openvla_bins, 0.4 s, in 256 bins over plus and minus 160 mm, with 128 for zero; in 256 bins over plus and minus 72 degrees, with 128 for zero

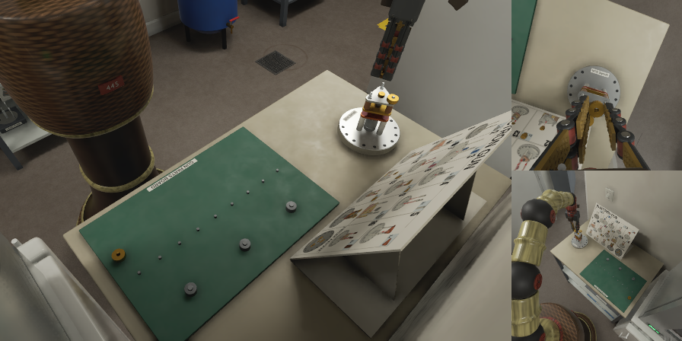R 277 -224 795, -4 63 78, 42 -69 58, 22. Base. Camera 666, 2 -63 -78

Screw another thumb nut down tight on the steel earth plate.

138 132 147 128 126 125 0 128 128 128
